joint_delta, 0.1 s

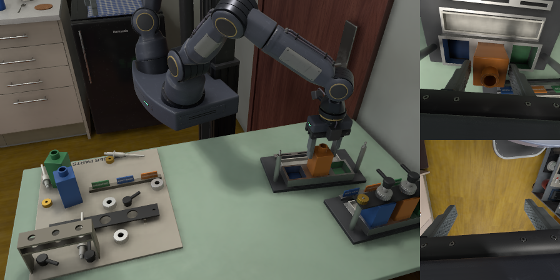R joints 20 -22 18 115 -13 86 -2, 250 -278 305, 0 0 -100, 0 100 0, 110. L joints 96 27 -34 80 30 62 -64, -150 649 104, 0 1 -100, -95 33 0, 61. Torso joints 531. Base. Camera 510 1196 775, -37 -69 -62, -88 47 1

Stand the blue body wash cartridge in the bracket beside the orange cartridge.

L482460488496473535523500 B500500500
